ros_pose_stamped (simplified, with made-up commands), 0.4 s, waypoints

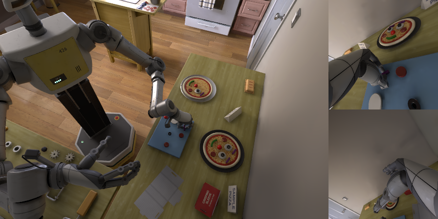R 708 -39 1345, -10 98 -17, 99 10 2, 104, tips 9 -10 133, 25 112 135, 7 113 135, -11 113 131. L 637 359 868, 2 2 -100, -65 -76 -2, 0, tips 18 -40 123, 19 -63 124, 7 -47 80, -11 -44 71. Camera 917 -65 1831, -40 37 -84, 67 74 0
right_pose: {position: {x: 0.7082, y: -0.0393, z: 1.3448}, orientation: {x: -0.509, y: -0.571, z: -0.436, w: 0.474}}
right_gripper: {position: 0.1037}
right_thumb: {thumb_x: 0.0088, thumb_y: -0.0099, thumb_z: 0.1331}
right_index: {index_x: 0.0249, index_y: 0.1122, index_z: 0.1349}
right_middle: {middle_x: 0.0065, middle_y: 0.1127, middle_z: 0.1353}
right_ring: {ring_x: -0.0114, ring_y: 0.1131, ring_z: 0.1314}
left_pose: {position: {x: 0.6370, y: 0.3587, z: 0.8680}, orientation: {x: -0.937, y: 0.349, z: -0.005, w: 0.011}}
left_gripper: {position: 0.0000}
left_thumb: {thumb_x: 0.0179, thumb_y: -0.0400, thumb_z: 0.1226}
left_index: {index_x: 0.0193, index_y: -0.0628, index_z: 0.1238}
left_middle: {middle_x: 0.0071, middle_y: -0.0472, middle_z: 0.0805}
left_ring: {ring_x: -0.0106, ring_y: -0.0436, ring_z: 0.0712}

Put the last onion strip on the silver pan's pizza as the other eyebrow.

right_pose: {position: {x: 0.7085, y: -0.0384, z: 1.3447}, orientation: {x: -0.509, y: -0.571, z: -0.436, w: 0.474}}
left_pose: {position: {x: 0.6369, y: 0.3588, z: 0.8718}, orientation: {x: -0.939, y: 0.345, z: -0.003, w: 0.011}}
left_gripper: {position: 0.0009}
left_thumb: {thumb_x: 0.0179, thumb_y: -0.0414, thumb_z: 0.1220}
left_index: {index_x: 0.0192, index_y: -0.0620, index_z: 0.1225}
left_middle: {middle_x: 0.0072, middle_y: -0.0473, middle_z: 0.0765}
left_ring: {ring_x: -0.0106, ring_y: -0.0436, ring_z: 0.0683}
